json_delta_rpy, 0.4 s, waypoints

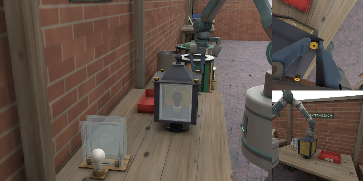R 424 -362 305, 0 1 -100, -96 -29 0, 22. Base. Camera 166 1273 684, 35 -89 -29, -93 -36 -1

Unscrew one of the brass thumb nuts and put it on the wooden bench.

{"arm": {"position": {"x": 1.4, "y": -3.7, "z": 0.0}, "rotation": {"roll": -0.4, "pitch": -0.1, "yaw": 15.4}, "grip": 0.37}, "base": {"forward": 0.1, "left": 0.0, "turn_left": 0.0}}
